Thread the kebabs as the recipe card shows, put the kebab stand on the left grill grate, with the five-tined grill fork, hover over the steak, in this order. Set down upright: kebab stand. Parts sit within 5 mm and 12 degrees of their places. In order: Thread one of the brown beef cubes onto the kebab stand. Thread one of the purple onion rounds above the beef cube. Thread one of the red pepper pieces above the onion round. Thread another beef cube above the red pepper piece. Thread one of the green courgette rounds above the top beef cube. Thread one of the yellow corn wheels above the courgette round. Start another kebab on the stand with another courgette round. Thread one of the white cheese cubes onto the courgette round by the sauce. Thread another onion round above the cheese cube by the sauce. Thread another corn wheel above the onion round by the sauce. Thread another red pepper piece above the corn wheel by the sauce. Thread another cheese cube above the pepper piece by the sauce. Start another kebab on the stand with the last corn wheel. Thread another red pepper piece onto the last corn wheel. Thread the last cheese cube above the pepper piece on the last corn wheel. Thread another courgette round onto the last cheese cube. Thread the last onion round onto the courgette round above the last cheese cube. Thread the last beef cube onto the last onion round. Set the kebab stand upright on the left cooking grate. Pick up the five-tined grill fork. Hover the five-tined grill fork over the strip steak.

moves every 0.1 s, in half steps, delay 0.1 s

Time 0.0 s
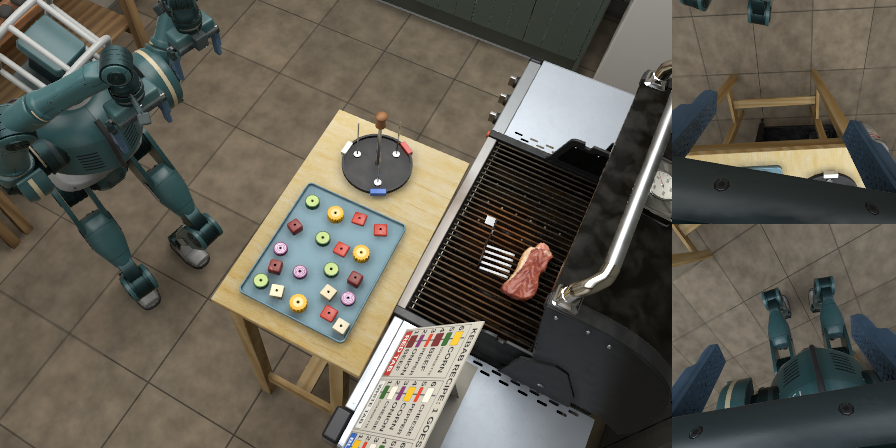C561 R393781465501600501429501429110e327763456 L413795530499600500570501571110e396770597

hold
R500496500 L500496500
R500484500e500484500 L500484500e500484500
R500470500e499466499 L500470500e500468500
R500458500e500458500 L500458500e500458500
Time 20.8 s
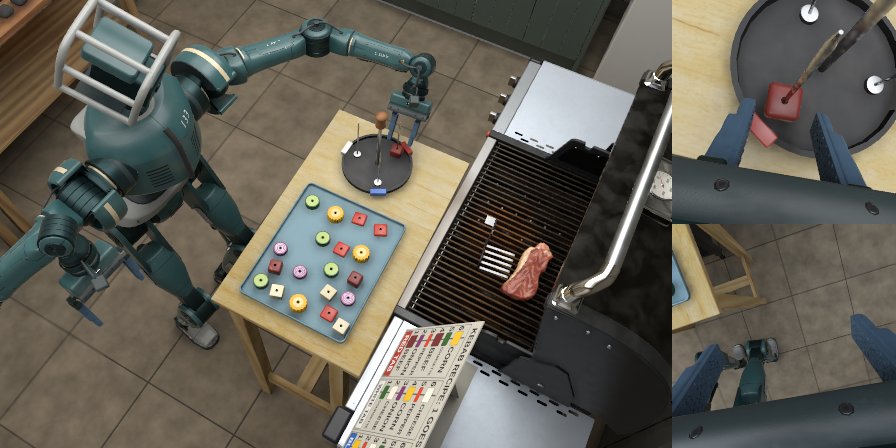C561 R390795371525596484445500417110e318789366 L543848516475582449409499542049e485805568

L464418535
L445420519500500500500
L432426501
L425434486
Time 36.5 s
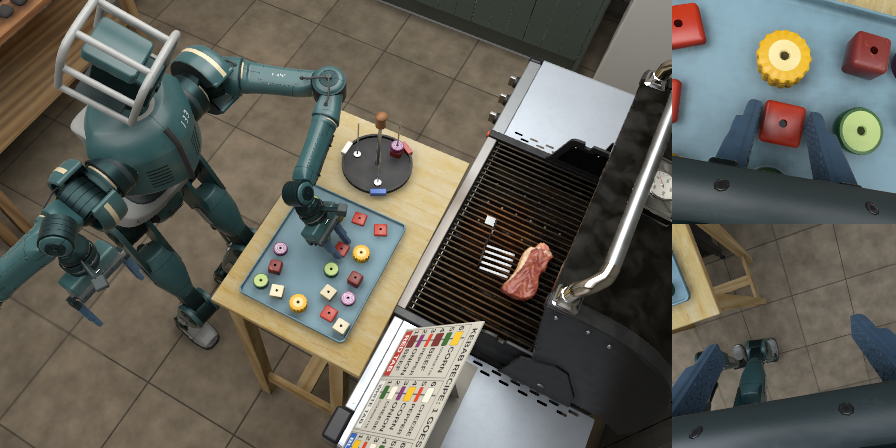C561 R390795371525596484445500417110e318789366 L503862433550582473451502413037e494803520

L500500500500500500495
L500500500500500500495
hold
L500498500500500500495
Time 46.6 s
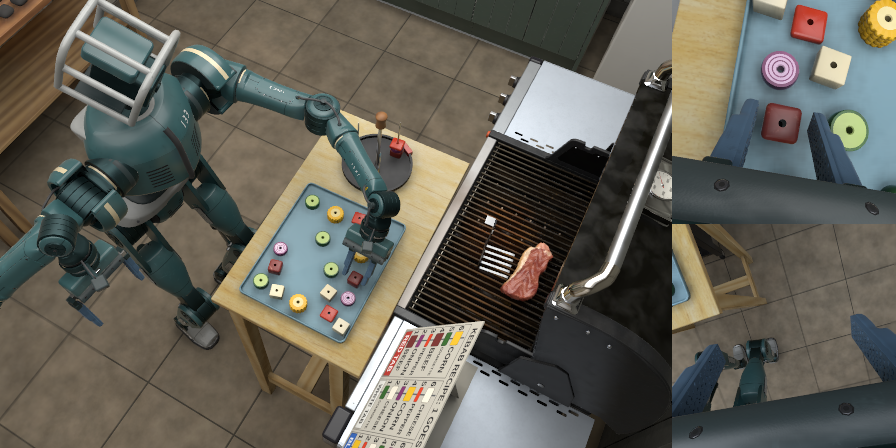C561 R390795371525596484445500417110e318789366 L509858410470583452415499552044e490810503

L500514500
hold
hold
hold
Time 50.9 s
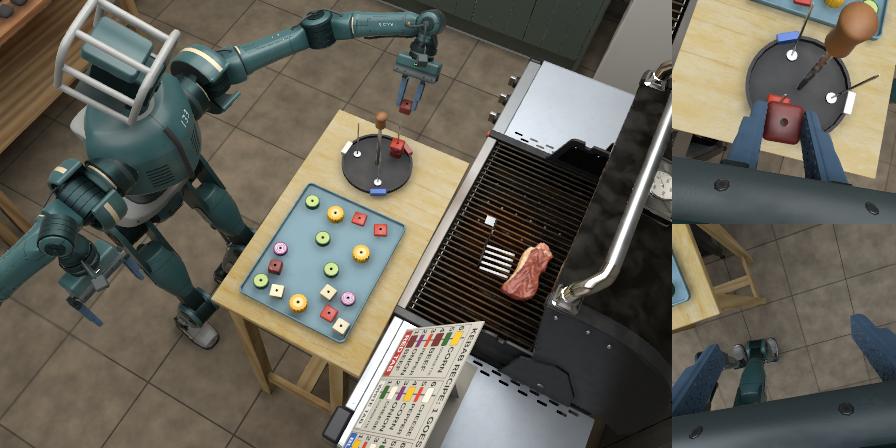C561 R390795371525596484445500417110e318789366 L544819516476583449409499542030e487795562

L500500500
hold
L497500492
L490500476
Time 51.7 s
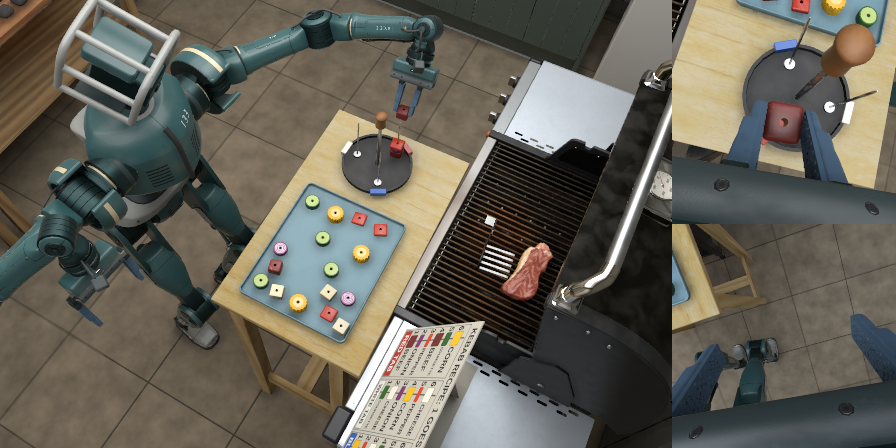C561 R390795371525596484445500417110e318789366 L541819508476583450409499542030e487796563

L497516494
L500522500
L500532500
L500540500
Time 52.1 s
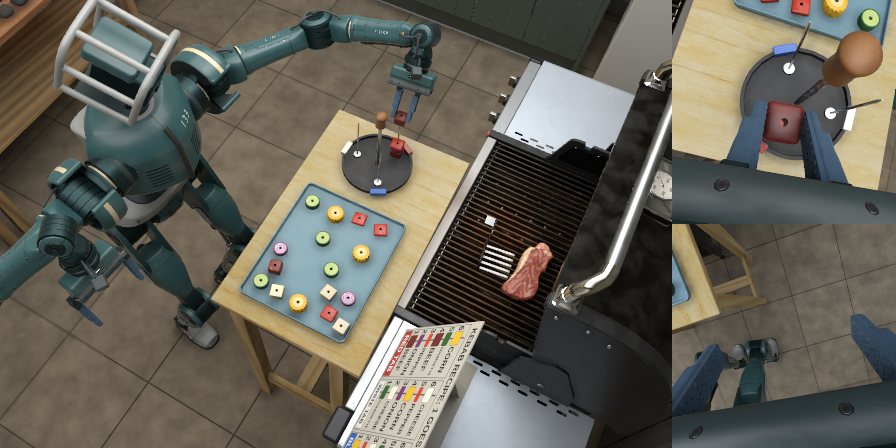C561 R390795371525596484445500417110e318789366 L540824508476583449409499542030e486798565

L501552501
L501564501
L500568500
L500560500e495512511
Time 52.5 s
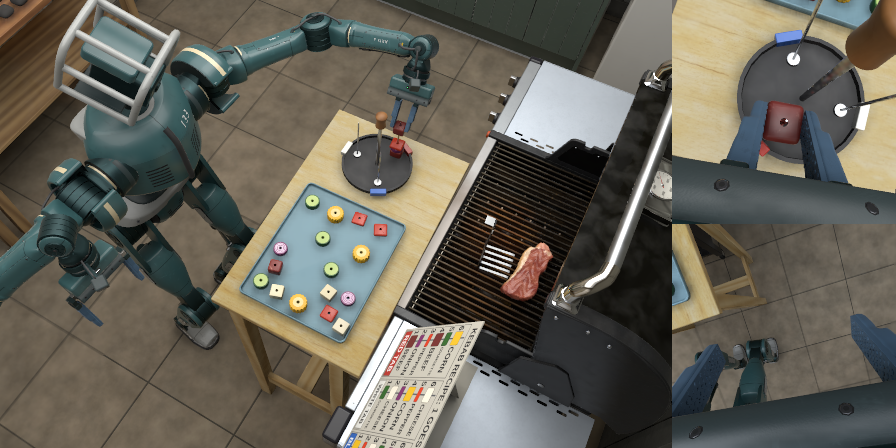C561 R390795371525596484445500417110e318789366 L540838508476583449409499542030e486802567

L500546500
L500530500500498500500
L500516500
hold
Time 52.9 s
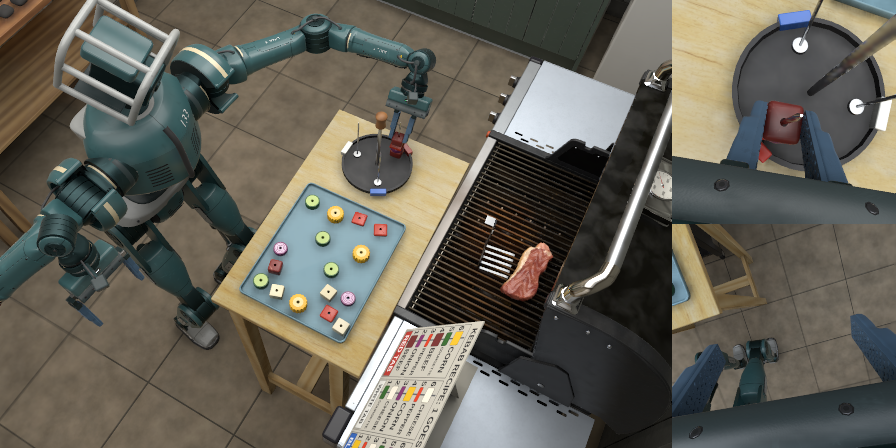C561 R390795371525596484445500417110e318789366 L540845508476583449409499542030e485804568

L500500500
L500500500
hold
L500500500500500500521
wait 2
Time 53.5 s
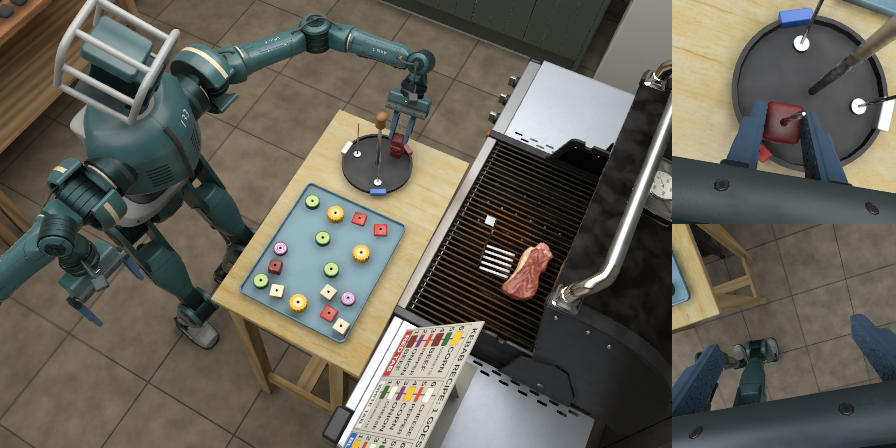C561 R390795371525596484445500417110e318789366 L540845508476583449409499542037e485804568

hold
hold
hold
L503494506
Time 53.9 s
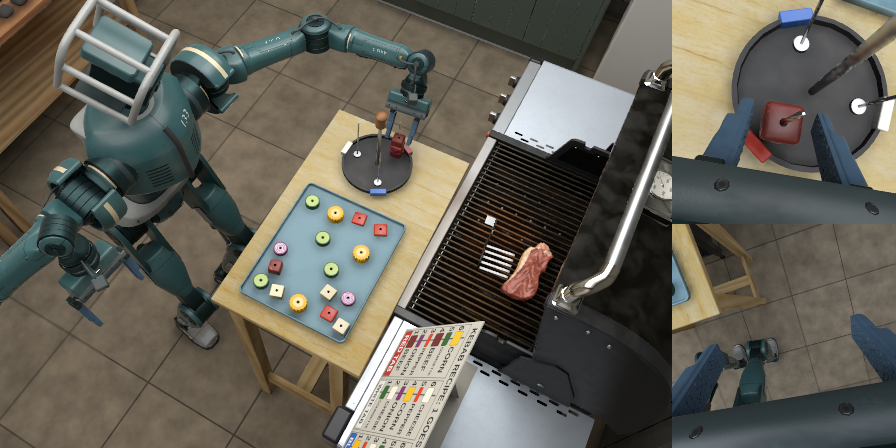C561 R390795371525596484445500417110e318789366 L540845508476583449409499542051e485804568

L506484517
L513470529
L519456541
L525440532
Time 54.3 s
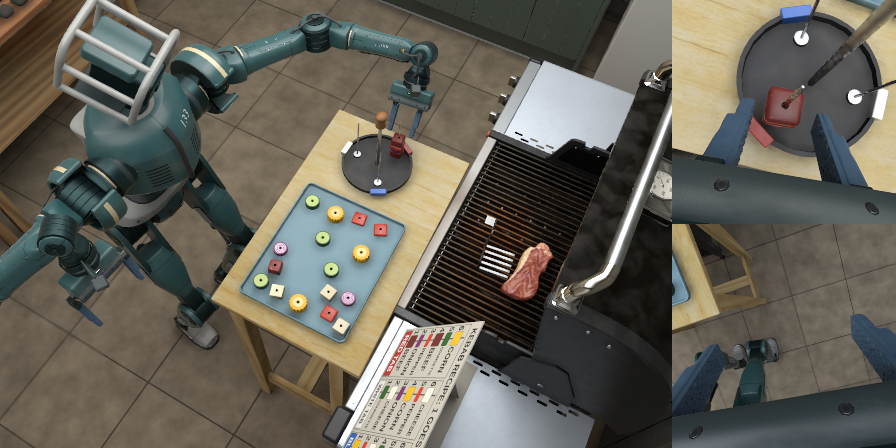C561 R390795371525596484445500417110e318789366 L544837515476583449409499541051e485802567

L530420509
L528414474
L517424439
L504444415
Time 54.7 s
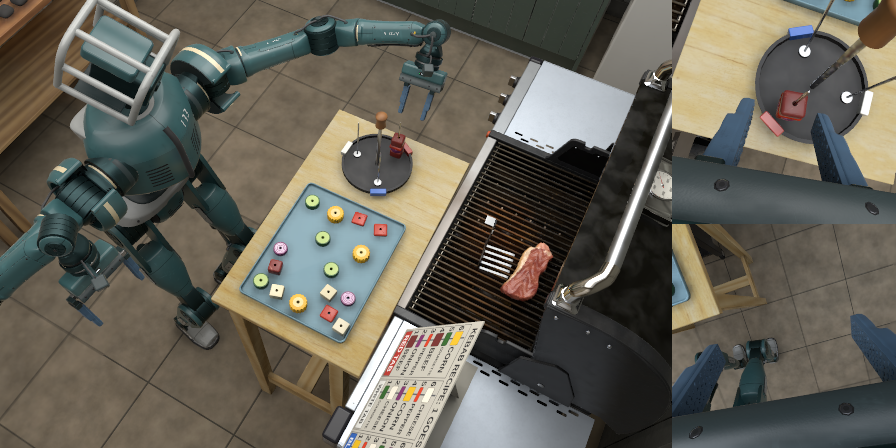C561 R390795371525596484445500417110e318789366 L549821509476583449409499541051e490794554

L494462403
L482478397
L474492397
L467504399e503500486
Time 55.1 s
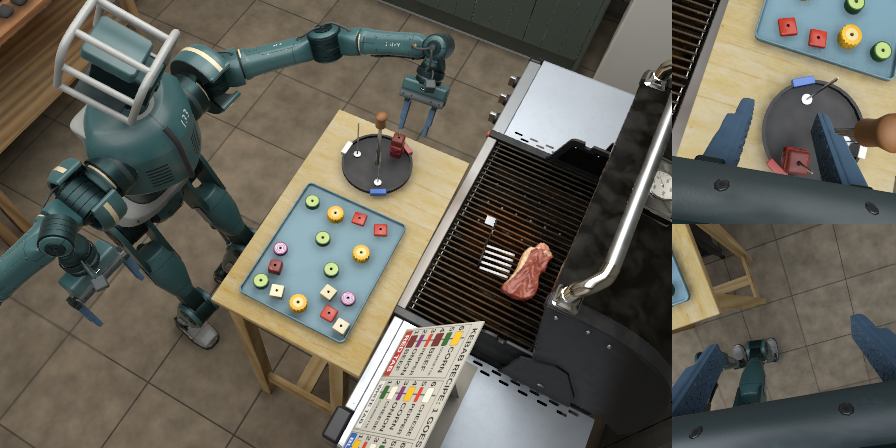C561 R390795371525596484445500417110e318789366 L545816487476583450409499541051e493792546

L460516400
L454524406
L450530413
L445536416
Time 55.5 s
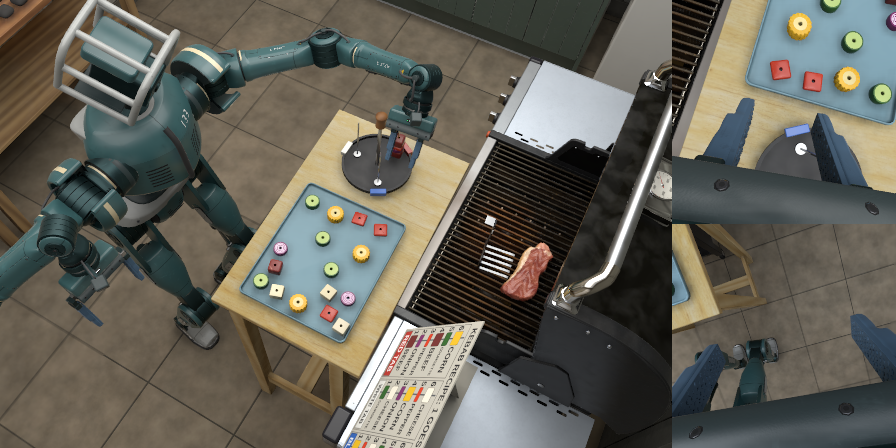C561 R390795371525596484445500417110e318789366 L533822464477583450409499541051e493794544

L440542421
L439548428
L434552433
L429554441
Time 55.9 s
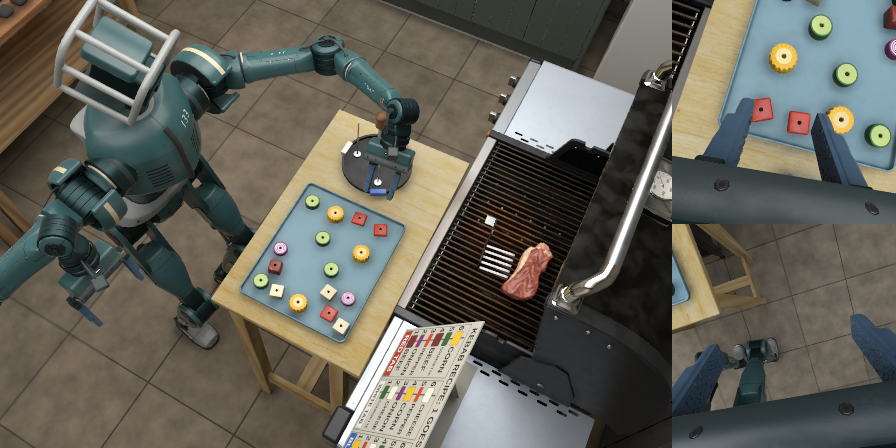C561 R390795371525596484445500417110e318789366 L518833449477583449409500542051e494799542

L427556446499498501500
L426556456e499516501
L419560463e500512503
L422556475
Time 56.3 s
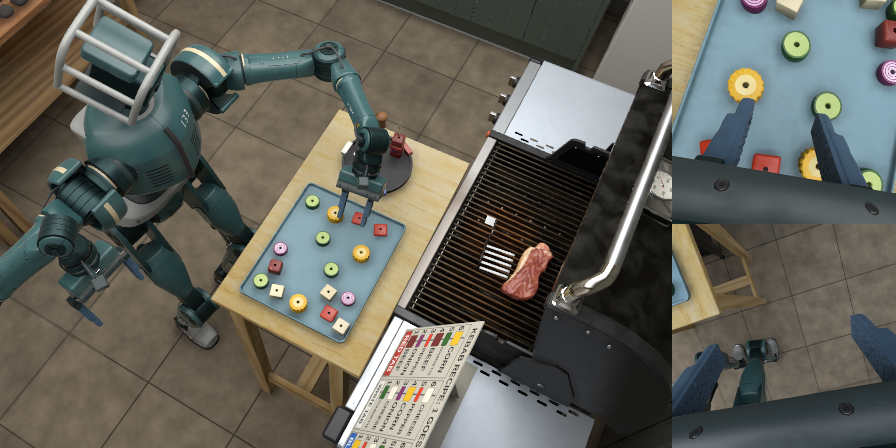C561 R390795371525596484445500417110e318789366 L503844441477583449409499541051e494803541

L430548489
L446536498
L459526502
L476514502
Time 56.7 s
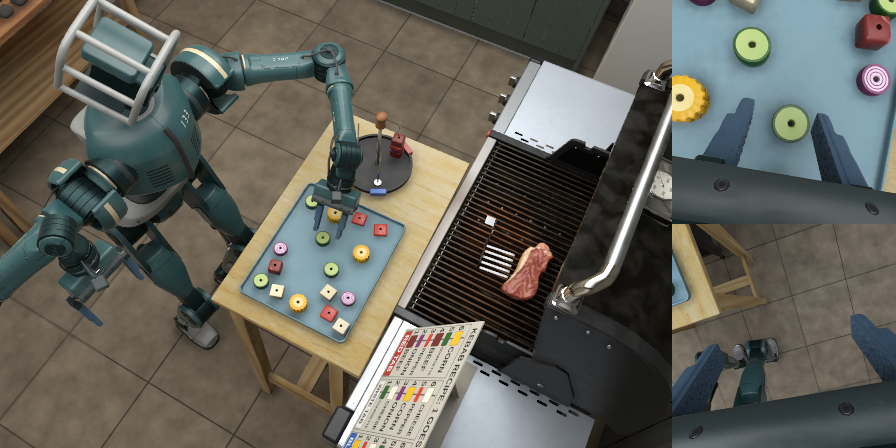C561 R390795371525596484445500417110e318789366 L489853440477583449409499541051e494806543

L490506502
hold
L500500500
hold
L500506500
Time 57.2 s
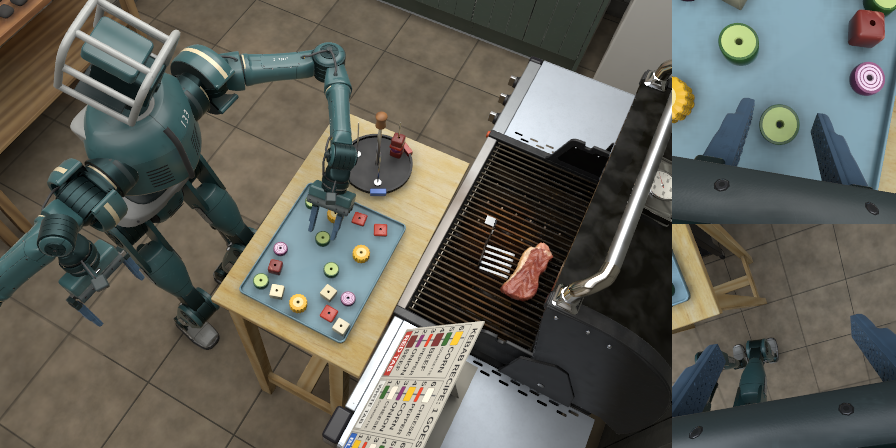C561 R390795371525596484445500417110e318789366 L489854440476582449409499541051e494806543

L499516499
L499526499
L500530500
L500526500
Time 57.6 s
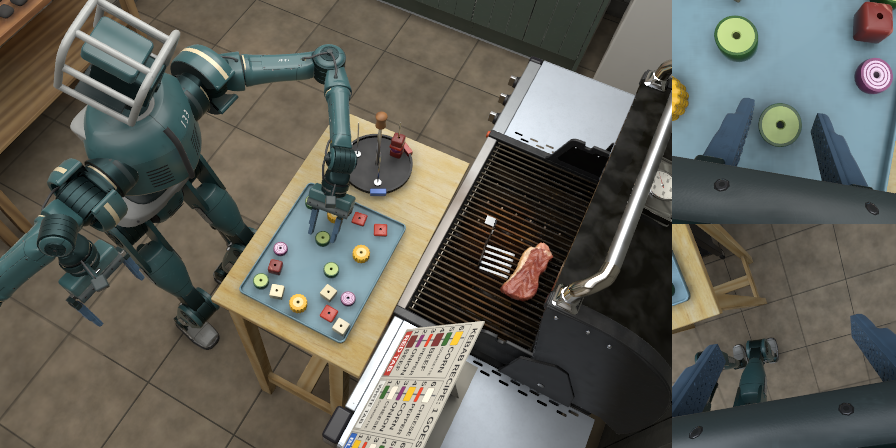C561 R390795371525596484445500417110e318789366 L489858440476582449409499541051e494808543

L500520500
L500512500
L500506500
hold
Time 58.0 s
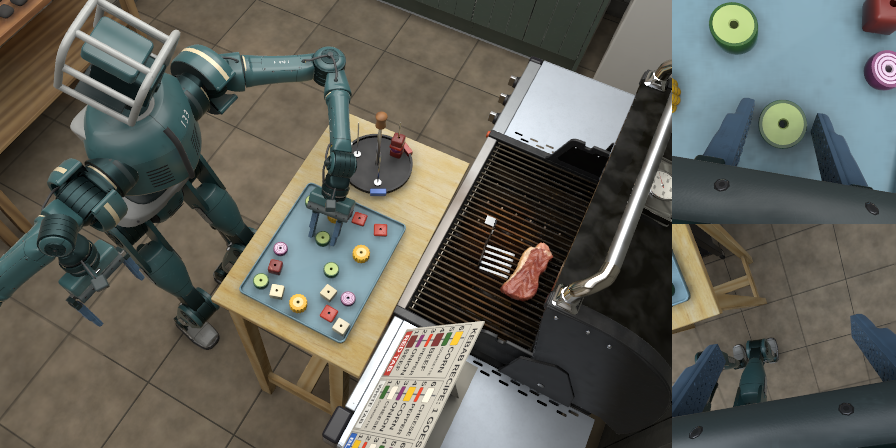C561 R390795371525596484445500417110e318789366 L489861440476582449409499541051e494809543

hold
hold
L500500500500500500495
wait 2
L500500500500500500495
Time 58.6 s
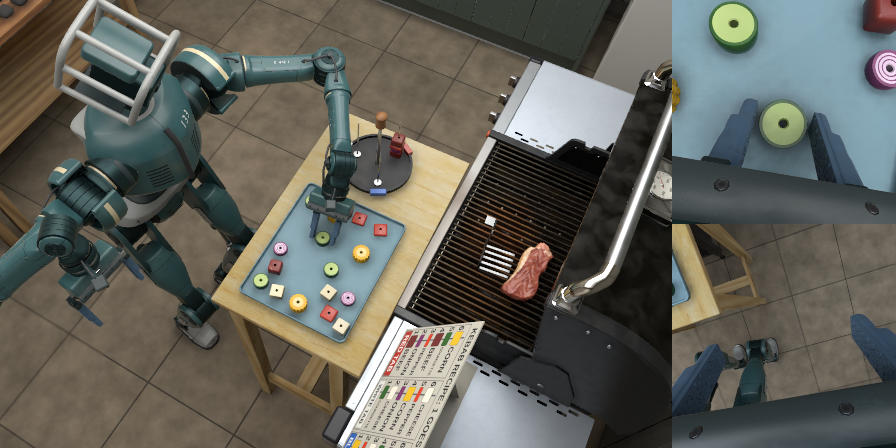C561 R390795371525596484445500417110e318789366 L489861440476582449409499541046e494809543

hold
L500500500500500500495
hold
L500500500500500500495
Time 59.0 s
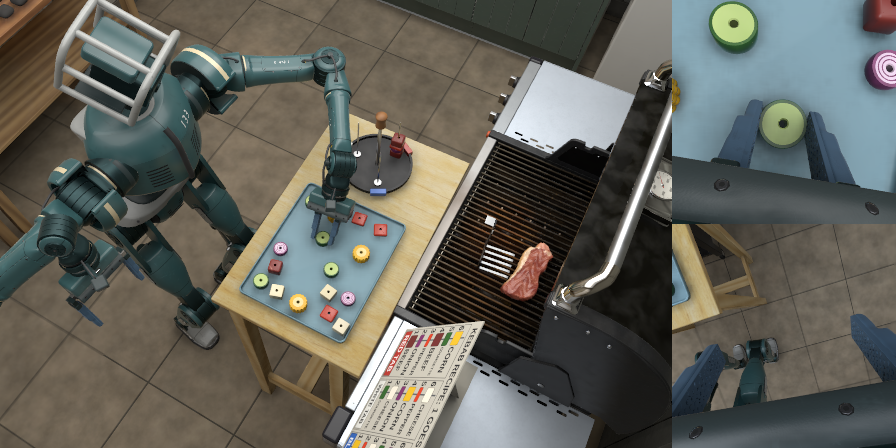C561 R390795371525596484445500417110e318789366 L489861440476582449409499541037e494809543

hold
L500500500500500500495
L500494500500500500504
L500486500
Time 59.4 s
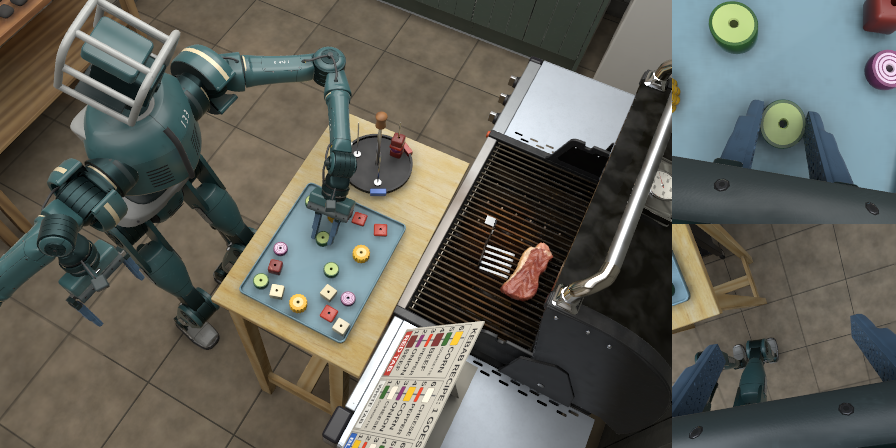C561 R390795371525596484445500417110e318789366 L489861440476582449409499541035e494809543

L501470501
L501454501
L514440505
L533430515
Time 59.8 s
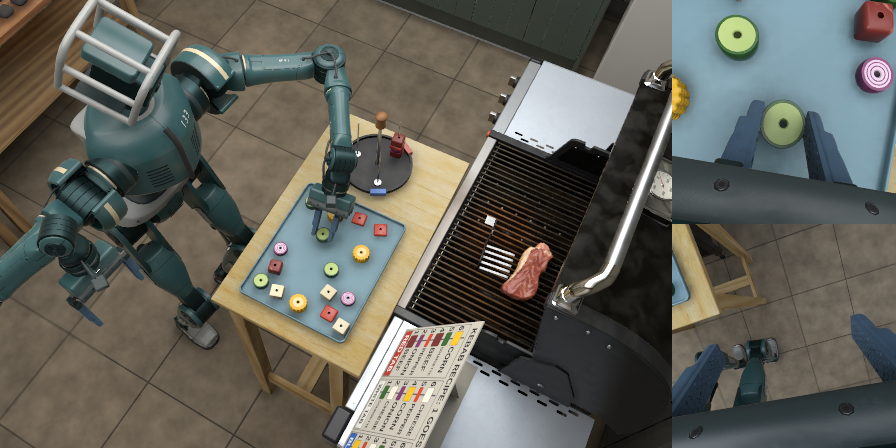C561 R390795371525596484445500417110e318789366 L489854440476582449409499541035e494806544

L551430527
L563434536
L570440540
L572446544e496478513
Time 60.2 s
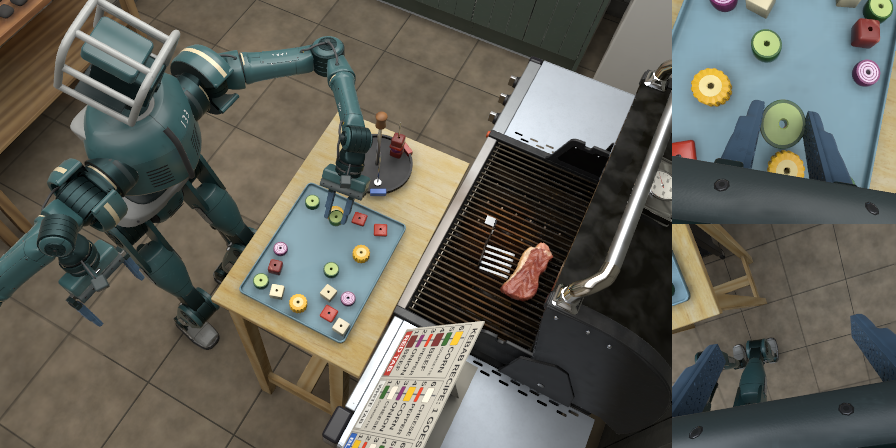C561 R390795371525596484445500417110e318789366 L501838446476582449409499541035e493801547

L573448551e495474514
L573452557e496480510
L571456559
L569460561
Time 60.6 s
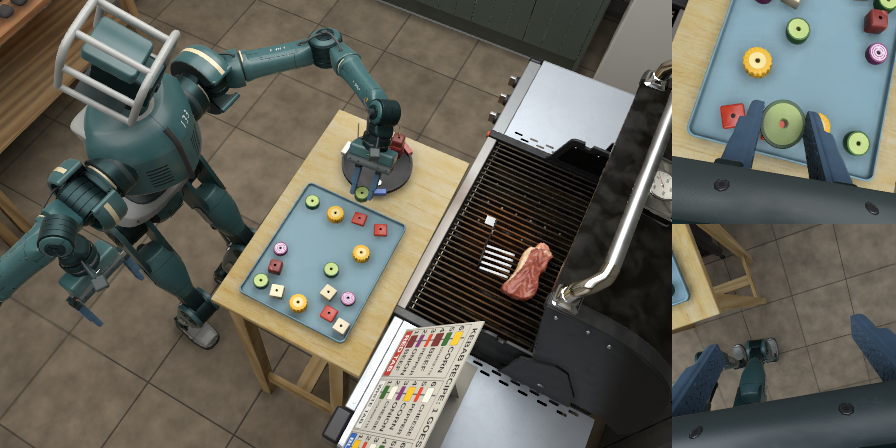C561 R390795371525596484445500417110e318789366 L520826459476582449409499541035e492797549

L568466568501502499500
L562470574
L557474579
L553480584
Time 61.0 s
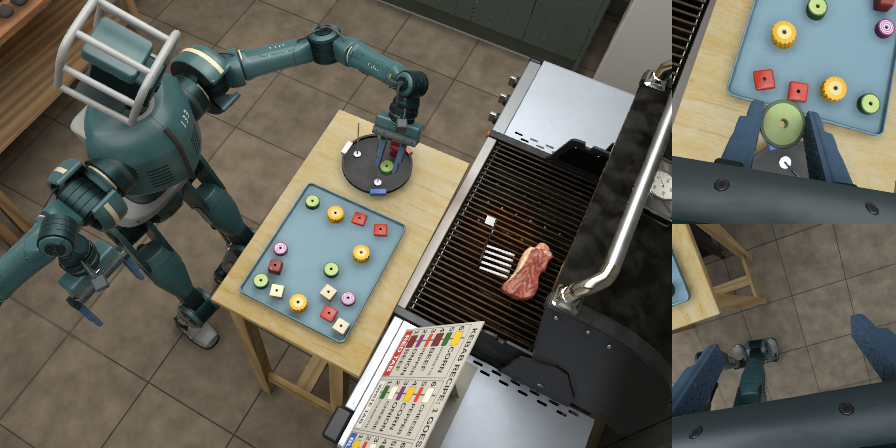C561 R390795371525596484445500417110e318789366 L532820472476583449409499542035e492795550

L546486588
L536492593
L527500598500500500500
L519508599
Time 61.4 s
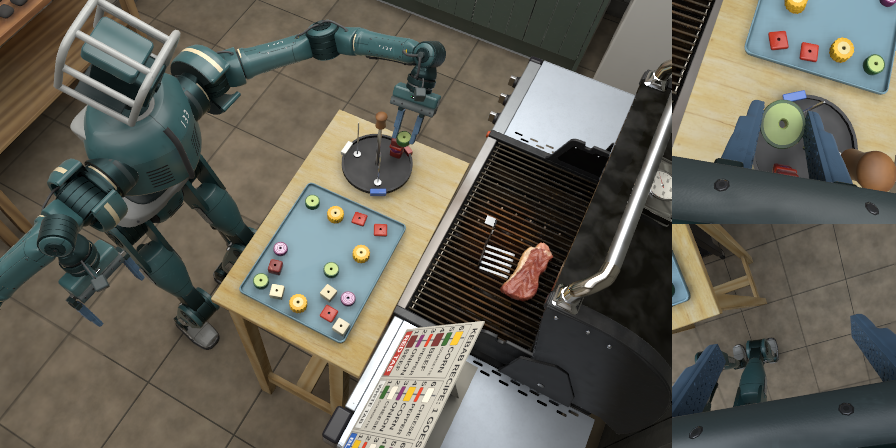C561 R390795371525596484445500417110e318789366 L543817495476582449409499542035e490794554

L512512592
L504514579
L498514562
L498512545
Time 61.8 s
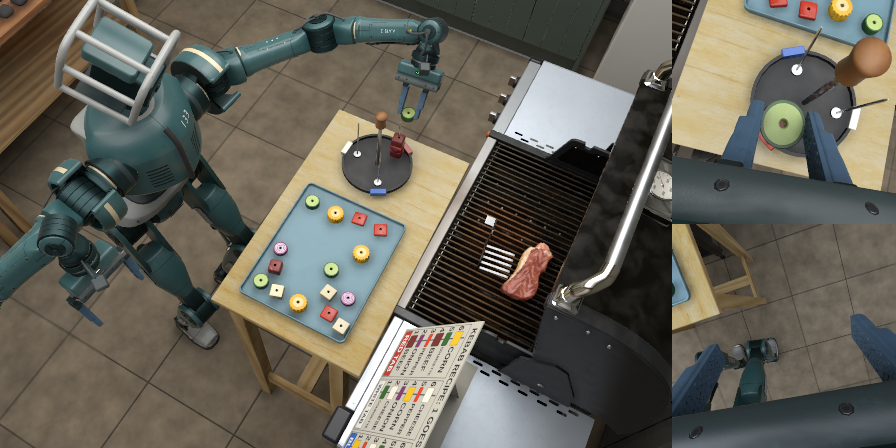C561 R390795371525596484445500417110e318789366 L545819512476582449409499542035e488795561

L499508527
L499504510
hold
hold
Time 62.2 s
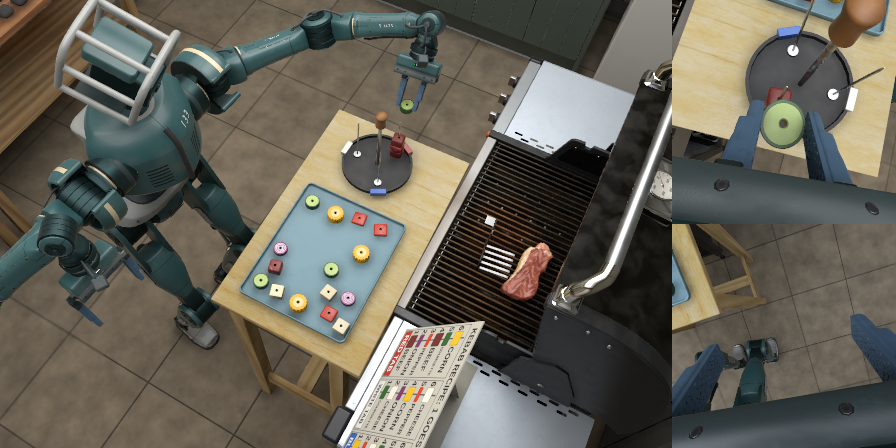C561 R390795371525596484445500417110e318789366 L544821516476583449409499542035e487796563

hold
L493498482
L484500465
L482500461e493498510
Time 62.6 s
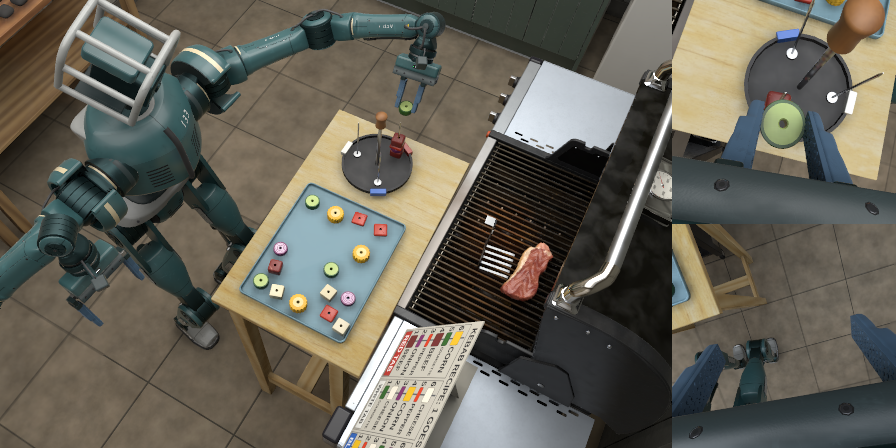C561 R390795371525596484445500417110e318789366 L542821512476583449409499542035e487796563

L485502466
L491506478
L496512490
L500520497
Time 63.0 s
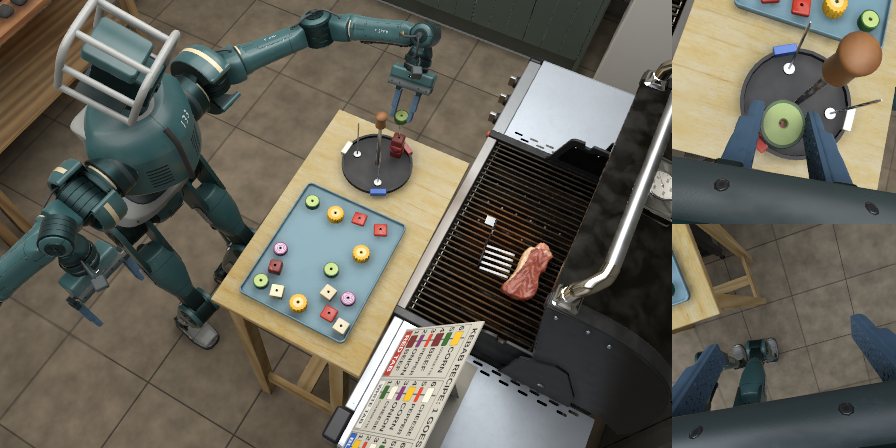C561 R390795371525596484445500417110e318789366 L540823508476583449409499542035e486796564

L500528500
L500538500
L500548500
L500556500
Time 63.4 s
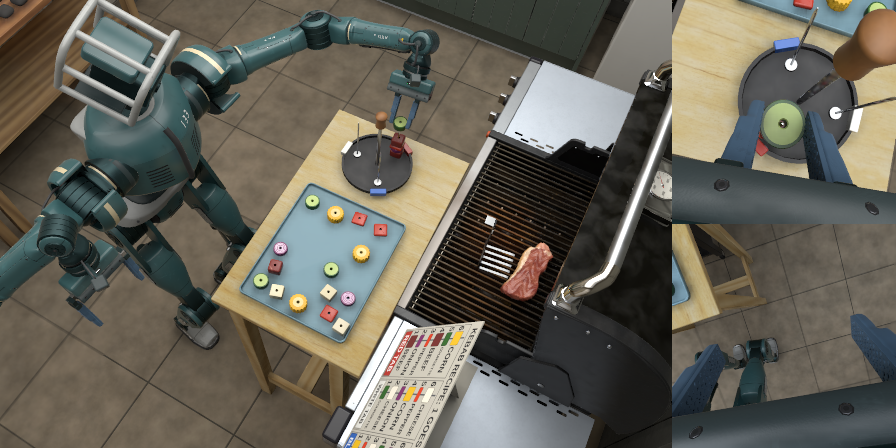C561 R390795371525596484445500417110e318789366 L540832508476583449409499542035e486799566

L500556500
L500542500
L501526501
L501512501
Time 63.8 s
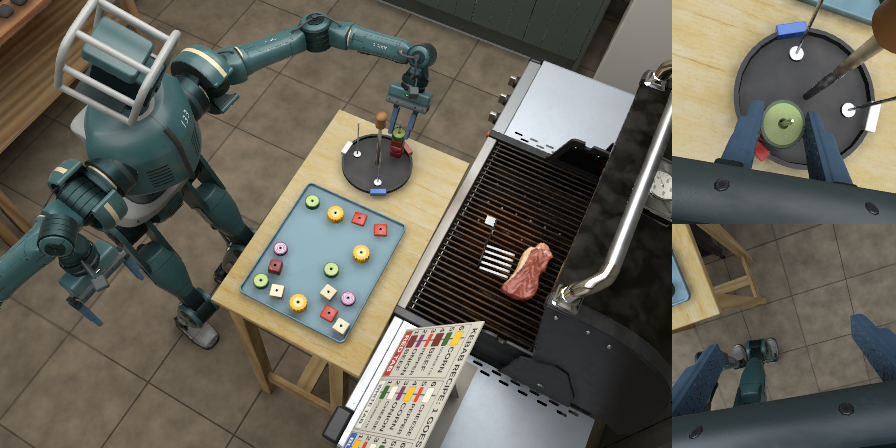C561 R390795371525596484445500417110e318789366 L540840508476582449409499542035e485803567

hold
hold
L500500500500500500521
hold
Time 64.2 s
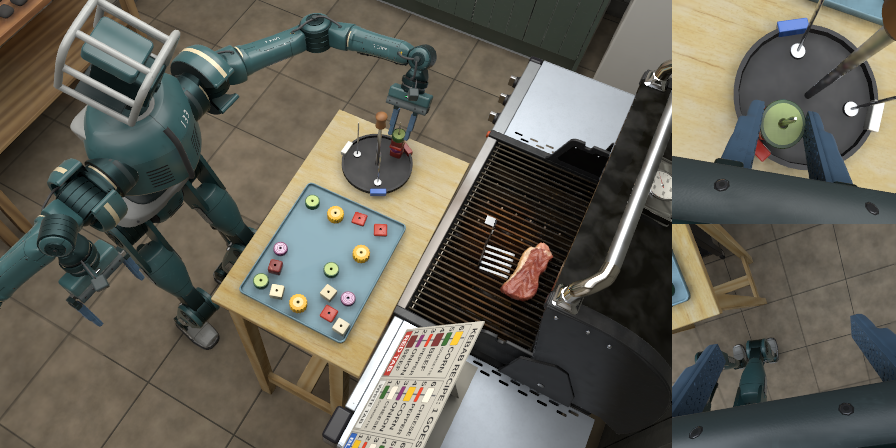C561 R390795371525596484445500417110e318789366 L540841508476582449409499542039e485803567

hold
hold
L499498501
L504490510
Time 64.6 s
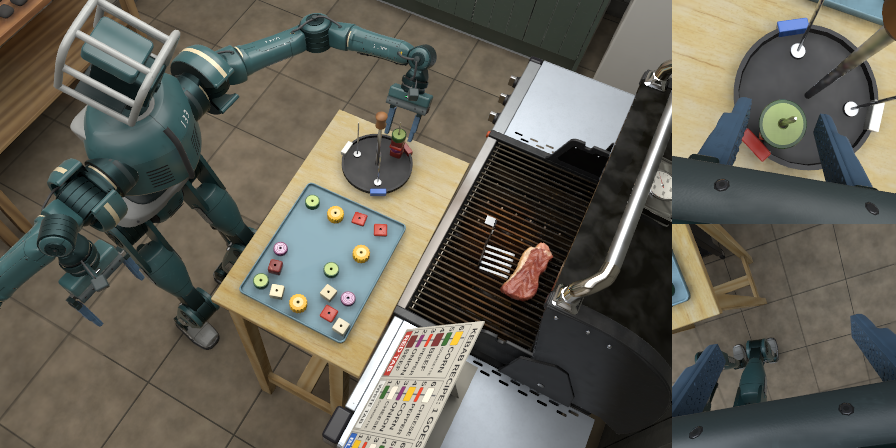C561 R390795371525596484445500417110e318789366 L540840508476582449409499542056e485803567

L507478521
L511466532
L507458542500498500500
L481446540500496500500
